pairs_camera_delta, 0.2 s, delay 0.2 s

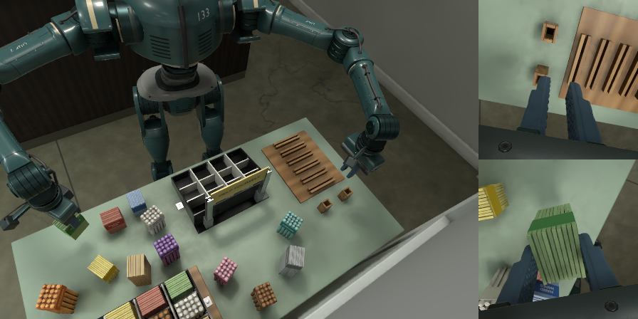R -454 158 781, -11 54 83, -88 -44 17, 41. L 332 34 901, -10 54 83, -51 -75 42, 18. Base. Camera 957, 10 -54 -83

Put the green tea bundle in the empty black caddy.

R: position x=+86 y=-45 z=+40 rotation rx=-0.4 ry=+3.6 rz=+4.8 grip=-5 | L: position x=+0 y=+0 z=+0 rotation rx=+0.0 ry=-0.1 rz=+0.0 | base forward=+0 left=+0 turn_left=+0.0
